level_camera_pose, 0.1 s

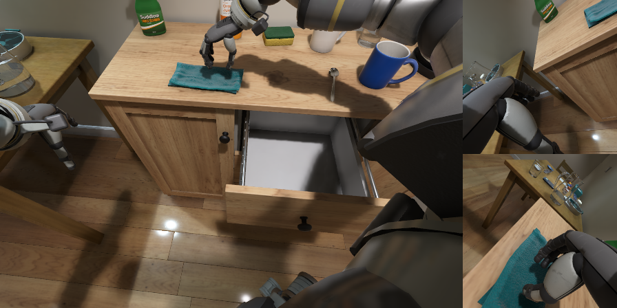R -31 321 488, -3 100 1, -99 -3 13, 34, tips 13 16 105, 18 63 106, 3 62 105, -10 62 102, -23 64 92. L -301 314 234, -2 100 4, 37 4 -93, 81, tips 13 10 103, 18 -89 104, 3 -89 105, -11 -90 102, -24 -88 86. Camera 1185, 0 83 55, 100 0 0
R492580372497600501401497513034t500500500i500500500m500500500r500500500l500500500 L425579309498600504537504407081t500500500i500500500m500500500r500500500l500500500

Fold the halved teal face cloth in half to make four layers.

R479581375498600501401498513034r500501501
